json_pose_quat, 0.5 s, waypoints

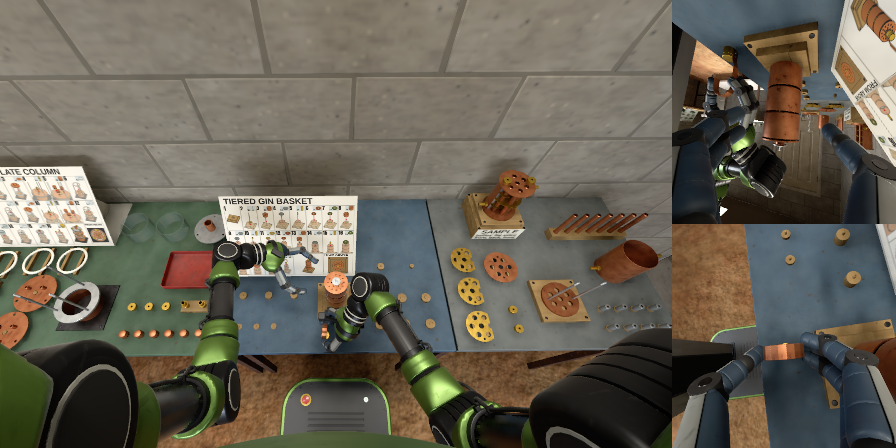R 305 30 76, 3 50 -87, 100 -5 0, 38, tips 0 -28 146, 12 26 147, -12 27 147. L 451 86 151, -29 -81 -51, 94 -33 -1, 85, tips 0 52 146, 12 -50 147, -12 -50 147. Base. Head 0 58. Camera 102 0 1000, 53 0 -85, 0 -100 0
{"right": {"position": [0.305, 0.030, 0.076], "rotation": [0.176, -0.701, -0.665, -0.188], "gripper": 0.038, "thumb": [0.000, -0.028, 0.146], "index": [0.012, 0.026, 0.147], "middle": [-0.012, 0.027, 0.147]}, "left": {"position": [0.451, 0.086, 0.151], "rotation": [0.285, 0.707, 0.502, -0.407], "gripper": 0.085, "thumb": [0.000, 0.052, 0.146], "index": [0.012, -0.050, 0.147], "middle": [-0.012, -0.050, 0.147]}, "base": [0.000, 0.000, 0.000], "head": [-0.001, 1.013]}

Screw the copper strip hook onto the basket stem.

{"right": {"position": [0.305, 0.030, 0.093], "gripper": 0.021, "thumb": [0.000, -0.021, 0.144], "index": [0.012, 0.022, 0.147], "middle": [-0.012, 0.021, 0.146]}, "left": {"position": [0.451, 0.085, 0.151], "rotation": [0.288, 0.708, 0.503, -0.404], "middle": [-0.012, -0.051, 0.147]}}
